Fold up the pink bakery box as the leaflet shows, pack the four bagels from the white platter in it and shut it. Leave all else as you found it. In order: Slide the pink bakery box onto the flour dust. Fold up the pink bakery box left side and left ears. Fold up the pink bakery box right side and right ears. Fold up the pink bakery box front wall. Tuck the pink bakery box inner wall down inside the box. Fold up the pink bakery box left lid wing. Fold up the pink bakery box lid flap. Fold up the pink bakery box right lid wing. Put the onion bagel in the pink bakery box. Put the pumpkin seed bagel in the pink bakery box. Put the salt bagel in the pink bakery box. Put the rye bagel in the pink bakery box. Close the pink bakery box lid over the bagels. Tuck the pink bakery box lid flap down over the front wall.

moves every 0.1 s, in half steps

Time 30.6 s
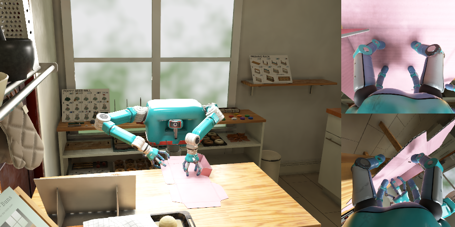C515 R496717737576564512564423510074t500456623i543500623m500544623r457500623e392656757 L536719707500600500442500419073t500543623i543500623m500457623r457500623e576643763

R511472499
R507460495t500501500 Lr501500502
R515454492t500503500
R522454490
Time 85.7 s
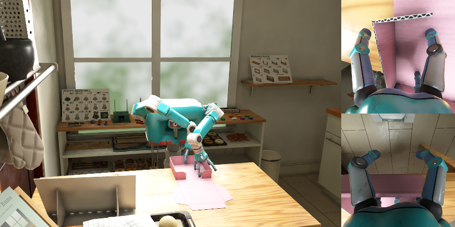C515 R537716751500600500583500445109t500445623i554500623m500568623r435500623e476623752 L557715710534594506448524418126t500573623i573500623m500428623r428500623e576640764

Rr515500501
hold
Rm500499500 Lr508500503
hold
Rr515500502
Lt500495502
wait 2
Rm500498501r515500503 Lt500494502
hold
Rt500497500i498500500r513500502 Lt500494503
Rt500501500i494500500m500499500r504500501
R502498504t500501500r502500500 Lt500493503
R501498501500502500500i494500500r501500500
R501496499i495500500m500499500 Lt500494502
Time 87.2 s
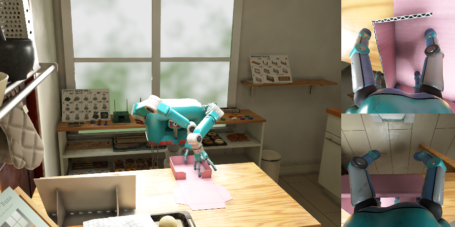C515 R537716751500600500583500444109t500446623i549500623m500568623r433500622e476623752 L557715710534594506448524418126t500572624i573500623m500428623r428500623e576639764

R500496497i495500500
R500496497t500495500i495500500
R498498496i495500500 Lt500495501r507500502
R500498494t500496500i495500500
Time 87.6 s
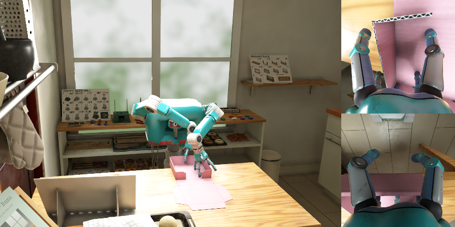C515 R537715751500600500583500444112t500442623i544500623m500568623r433500622e476623752 L557715710534594506448524418126t500572624i573500623m500428623r428500623e576640764

R500498494i495500500
R500498494i495500500 Lt500495502
R500498494i495500500 Lr507500503
R500498494i495500500r502500501
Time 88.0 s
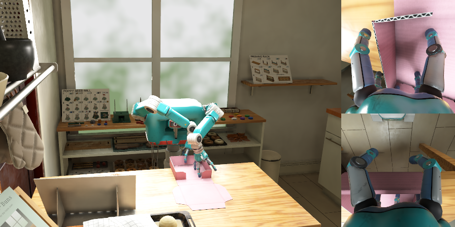C515 R537715750500600500583500444114t500441623i538500623m500568623r433500622e475624751 L557715710534594506448524418126t500573623i573500623m500428623r428500623e576640764

R500498494i495500500
R500498494i495500500
R500498494i495500500
R498500493i495500500
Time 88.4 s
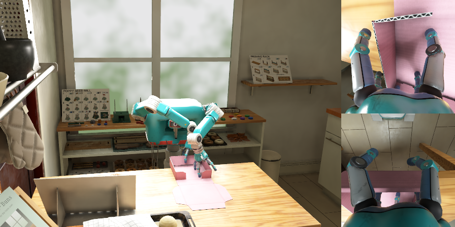C515 R537715749500600500583500444113t500441623i533500623m500568623r434500623e475624751 L557715710534594506448524418126t500573623i573500623m500428623r428500623e575640764

R498500493i495500500 Lt500496502
R500498494i495500500
R500498494i495500500
R500498494i495500500 Lt500496501
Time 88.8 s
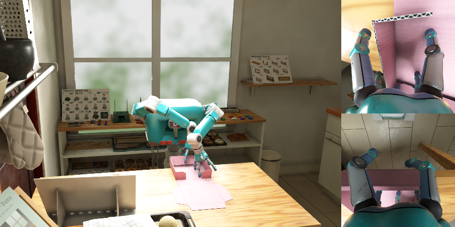C515 R537715748500600500583500444113t500441623i527500623m500568623r434500623e475624751 L557715710534594506448524418126t500573624i573500623m500428623r428500623e576640764

R501498493i495500500 Lr506500503
R501498493i495500500
R500500494i495500500
R500500494i495500500 Lt500497501r506500502
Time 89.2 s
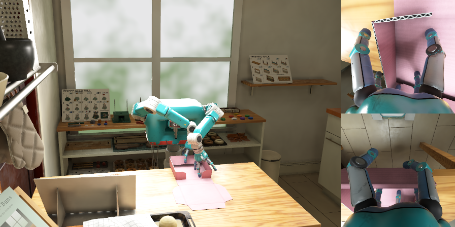C515 R537714747500600500583500444113t500441623i522500623m500568623r434500623e474624750 L557715710534594506448524418126t500573623i573500623m500428623r428500624e575640764

R501498493i495500500
R501498493i495500500
Ri495500500
R500498494i495500500
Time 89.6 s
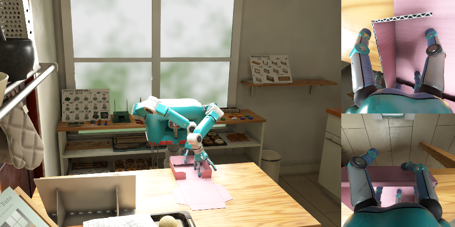C515 R537714746500600500583500444113t500441623i517500623m500568623r434500623e474625750 L557715710534594506448524418126t500573623i573500623m500428623r428500624e575640764

R501498493i495500500 Lr505500502
R500498494i495500500
R500500497i495500500
Ri495500500 Lt500496502
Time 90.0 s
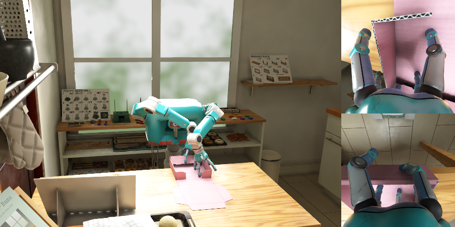C515 R537714745500600500583500444113t500441623i512500623m500568623r435500623e474625750 L557715710534594506448524418126t500573623i573500623m500428623r428500623e575640764

Ri494500500
Rt500502500i497500499m500498500
Rt500513500i491500494m500488502r511500502
Rt500521499i482500487m500476503r524500502
Rt500527497i474500479m500464501r537500500 Lr504500501
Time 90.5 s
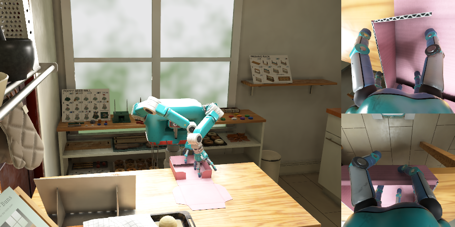C515 R537714745500600500583500444094t500452623i507500622m500559624r441500624e474625750 L557715710534594506448524418126t500573623i573500623m500428623r428500623e575640764

R500500497i475500481m500469500r532500499
R500500494t500519495i471500483m500470493r531500493 Lt500497501
R500502494i466500483m500476493r525500493
R500504494t500507498r523500493
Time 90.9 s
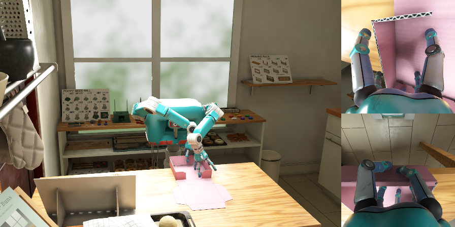C515 R538714745500600500583500444053t500474619i503500622m500541625r459500624e474625750 L557715710534594506448524418126t500573623i573500623m500428623r428500623e575640764

R497510494t500501500i465500478m500481495r520500495 Lr504500502
R497516494i465500474r519500495 Lt500497501
R498518493
R498520493
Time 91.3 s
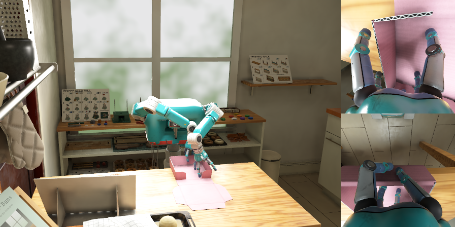C515 R538714745501600499583499444048t500478618i501500626m500539624r461500624e474625750 L557715710534594506449524418126t500573623i573500623m500428623r428500623e575640764

R497522492m500482496 Lr503500502
R497524492 Lt500497501
R497526492
R497528492
Lr502500501
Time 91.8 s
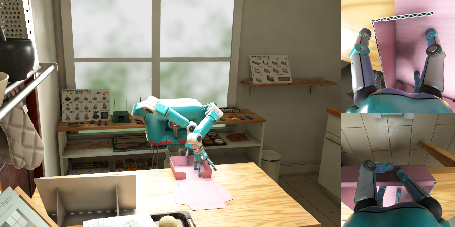C515 R538714745501600498583498444048t500478619i501500626m500539624r461500623e474625750 L557715710534594507449524418126t500573623i573500623m500428623r428500624e575640764

R497528492i466500474
hold
Lr501500500
R497526492
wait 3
Lr501500500
Lr500500501
Lr500500501
hold
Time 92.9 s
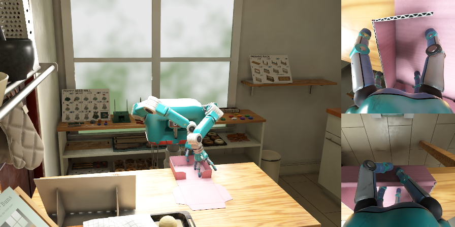C515 R538714745501600498583498444048t500478619i501500626m500539624r461500623e474625750 L557715710534594507449524418126t500573623i573500623m500428623r428500624e575640764

Lr500500499
Lr500500499
Lr499500499
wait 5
Lr499500500
hold
hold
Lr498500500
hold
hold
Lr498500500
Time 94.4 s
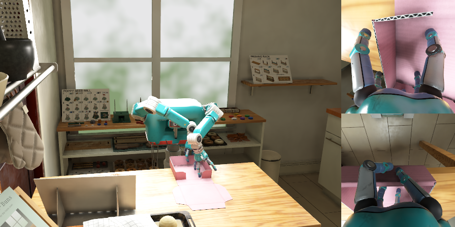C515 R538714745501600498583498444048t500478619i501500626m500539624r461500623e474625750 L557715710534594507449524418126t500573623i573500623m500428623r428500624e575640764

hold
Lt500498501
hold
Lr497500499
hold
hold
Lr497500498
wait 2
Lt500499500r496500498
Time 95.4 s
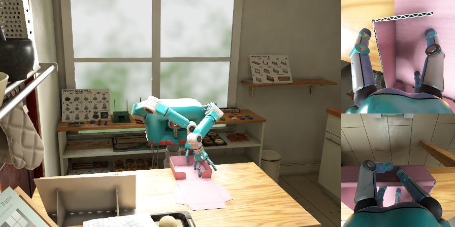C515 R538714745501600498583498444048t500478619i501500626m500539624r461500623e474625750 L557715710534594507449524417126t500573623i573500623m500428623r428500623e575640764

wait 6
Lt500498501
hold
hold
Lr496500498
hold
Lt500497501
Lr495500499
hold
hold
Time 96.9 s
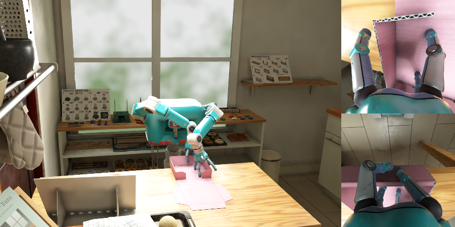C515 R538714745501600498583498444048t500478619i501500626m500539624r461500623e474625750 L558715710534594506449524417126t500572623i573500623m500428623r427500623e575640764

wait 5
Lr496500497
hold
Lt500497501
hold
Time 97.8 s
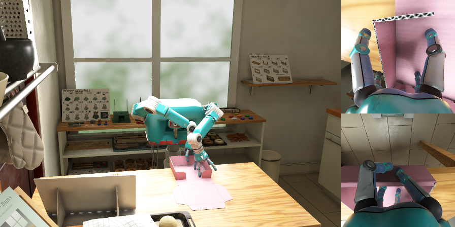C515 R538714745501600498583498444048t500478619i501500626m500539624r461500623e474625750 L558715710534594506449524417126t500572623i573500623m500428623r427500622e575640764

hold
Lr496500499
hold
Lt500496502
hold
Lr496500499
hold
hold
Lt500497501
hold
hold
Lt500498500r497500499
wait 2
Lt500498501
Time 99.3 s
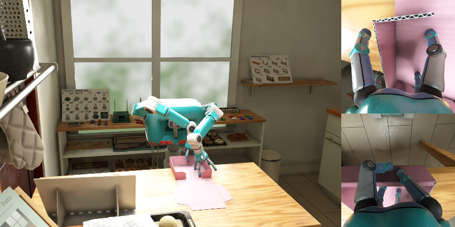C515 R538714745501600498583498444048t500478619i501500626m500539624r461500623e474625750 L558715710534594507449524417126t500572623i573500623m500428623r427500623e575640764

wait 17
Lr497500498
hold
hold
hold
hold
hold
R498514496
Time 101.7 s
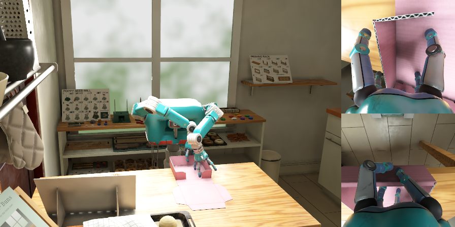C515 R538714745501600498583498444048t500478619i501500626m500539624r461500623e474625750 L558715710534594506449524417126t500572623i573500623m500428623r427500622e575640764

R499502499504500501500t500499501i474500482m500484497r517500497e501500501 Lr497500500
R499498499505500494500t500495503i496500494m500489498r513500498
R496496499505500486500t500491504i520500498m500493499r508500499
R496496499507500474500t500491503i531500497m500494499r507500499
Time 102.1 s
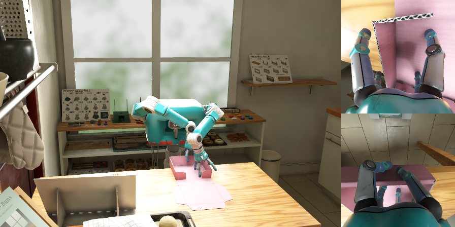C515 R537713745506600500583495444050t500473621i505500625m500537624r461500623e471624749 L558715710534594506448524418126t500572624i573500623m500428623r427500623e576640764

R497498500508500467500t500494502i534500495m500495500r507500500
R496500502508500464500i524500498m500496500r508500500 Lr498500499
R494502503508500464500i510500500r510500500e435512479
R494504503510500466500i501500501m500499500r510500499
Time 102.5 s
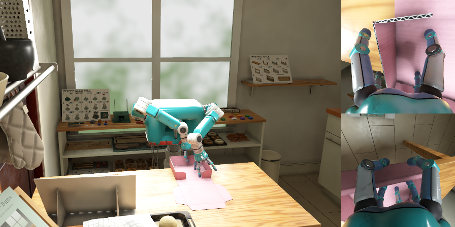C515 R537712745531595505579477443051t500467623i535500622m500532623r462500624e458625745 L558715710534594506448524418126t500572624i573500623m500428623r427500623e576640764

R494504503511500464500m500501500r511500498
R496506504510500463500r511500498
R496506504510498463500r512500498e443534486 Lr499500499
R497506506511498464500r512500498 Lt500499500
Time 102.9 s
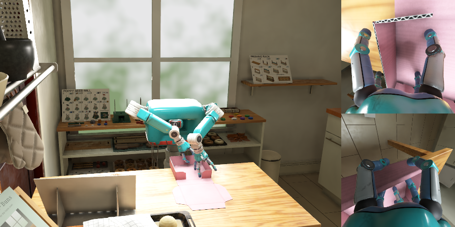C515 R537712745555583510571460442052t500467623i533500623m500533623r464500623e445631742 L558715710534594506448524418126t500572624i573500623m500428623r426500623e576640764

R496506507510500466500r512500498 Lr499500500
R496506507510500466500r512500498
R496506507510500466500r512500498
R499512507507498477500r513500498 Lt500499501
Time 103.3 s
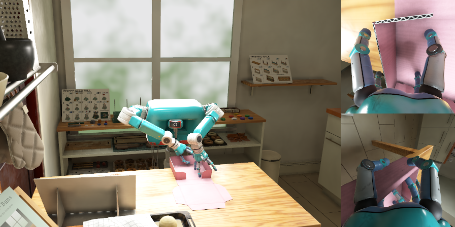C515 R536712745574566513559446440052t500467623i533500623m500533623r466500623e433642740 L558715709534594506448524418126t500572623i573500623m500428623r426500623e576640764

R500518508 Lr499500500
R502522510r511500498 Lr500500499
R503526511 Lr500500499
R502530513
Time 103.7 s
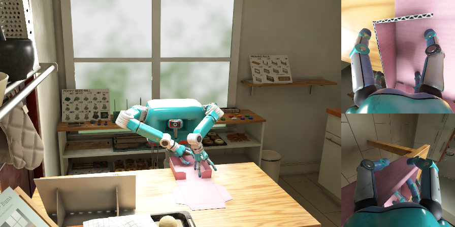C515 R536713744576564513557444440052t500467623i533500623m500533623r470500622e431646739 L558715710534594506448524418126t500572624i573500623m500428623r427500623e576640764

R501532514r507500499
Rr506500499 Lr500500501
Rr504500500 Lr501500501
R501520517r502500500
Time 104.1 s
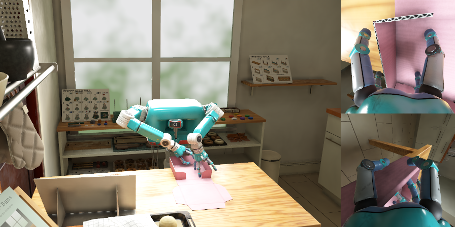C515 R536714744575565513558444441052t500467623i533500623m500533623r473500622e432645739 L558715710534594506448524418126t500572624i573500623m500428623r427500622e576640764

R501512517r501500501 Lr501500501
R501512517r500500501
Rr500500501 Lt500500499
R501514514
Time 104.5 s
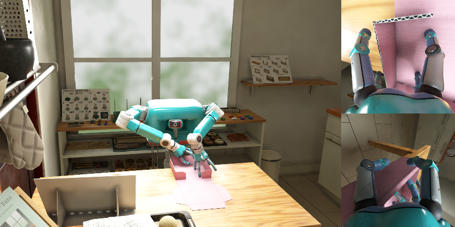C515 R537714744575564514558444441052t500467623i533500623m500533623r470500623e431647739 L558715710534594506448524418126t500572624i573500623m500428623r426500623e576639764

Rr500500501 Lr502500501
Rt500504500i496500500m500495500r501500500
R500510508t500505500r500500501 Lt500500501
R502506504i496500500m500495500r501500500 Lt500499501
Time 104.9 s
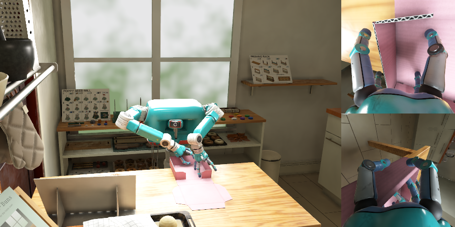C515 R537713745576564515559444441046t500470623i531500623m500530623r469500623e431648739 L558715710534594506448524418126t500572623i573500623m500428623r427500623e576640764

Rt500505500i496500500m500495500r501500500 Lt500498502
Rt500505500i496500500m500495500r501500500 Lr502500501
Rt500505500i496500500m500495500
Rt500505500i496500500m500494500
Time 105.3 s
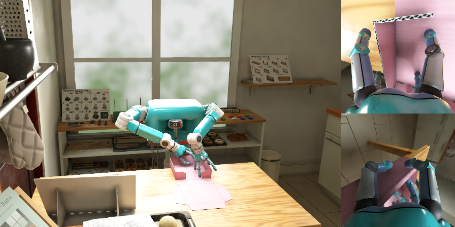C515 R537713744576563515558445440035t500476623i527500623m500525623r469500623e430649739 L557715710534594506448524418126t500572624i573500623m500428623r427500623e576640764

Rt500505500i496500500m500494500 Lr503500501
Rt500505500i496500500m500494500 Lt500499500
Rt500505500i496500500m500494500
Rt500505500i496500500m500499499
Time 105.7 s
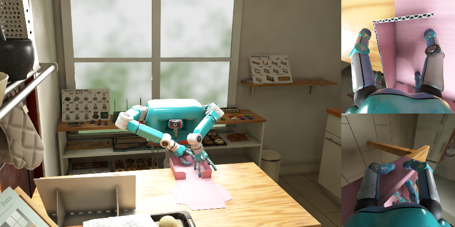C515 R537713744576563515558445440025t500482623i522500623m500520624r469500623e430649739 L557715710534594506448524418126t500572624i573500623m500428623r427500623e576640764

Rt500505500i496500500m500500499
Rt500505500i496500500
Rt500500499i495500500 Lt500499500
Rt500499500 Lt500499500
Ri495500500 Lt500499500
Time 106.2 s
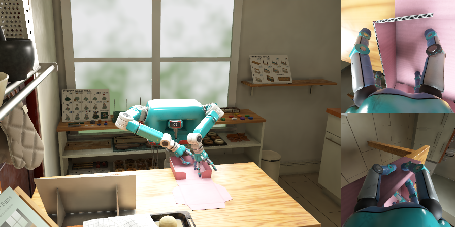C515 R537713744576563515558445440023t500485623i517500623m500521623r469500623e430649739 L558715710534594506448524418126t500572623i573500623m500428623r427500623e576640764

Ri495500500
Ri495500500 Lr504500502
Rt500504498i495500498m500494498r506500499 Lt500499501
Rt500512494i485500491m500483492r517500494
Rt500518489i476500483m500474485r528500488 Lt500498501
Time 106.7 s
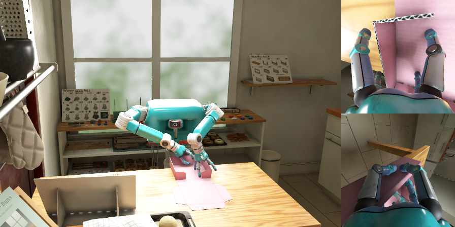C515 R537713745576563515558445440018t500487622i512500623m500519623r471500622e430649739 L557715710534594506448524418126t500572623i573500623m500428623r427500623e576640764

Rt500518489i474500481m500472483r530500486
Rm500473483r524500489
Rr521500490 Lr505500501
Ri476500483r520500491
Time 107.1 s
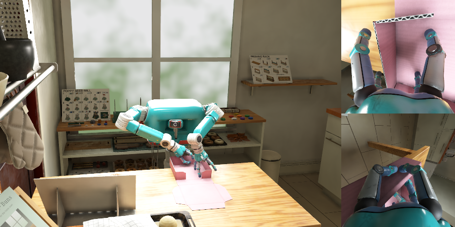C515 R537713745576563515558445440015t500489621i511500622m500518622r477500621e430649739 L557715710534594506448524418126t500572623i573500623m500428623r427500623e576640764

Rm501473483 Lt500498501r505500502
hold
Rt500518488i472500479m501469479r524500487
R500500503t500523483i467500471m501464471r531500481
R499496501t500524482i466500469m501463469r532500479 Lr506500502
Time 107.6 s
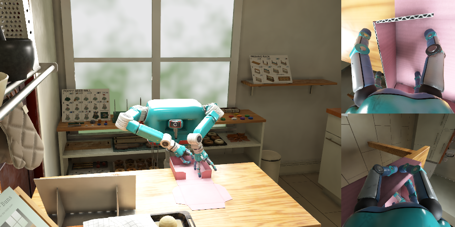C515 R537713745576564516559445440015t500489621i511500622m500517622r478500621e430649739 L557715710534594506448524418126t500572623i573500623m500428623r427500623e576640764

R500492500m501463469r531500480
R500488500t501523482m502463468
Rt501523482m502463468
R500488500t501523482m502463468 Lr506500503
Rt501523482m502463468
Rt501523482m503463468 Lt500498501r507500503
Rt501523483m503463468
Rt501523483m503463468r530501481
Rt501523483i466501469m503463468r529501481
Rt501523483i466501469m503463468r529501481
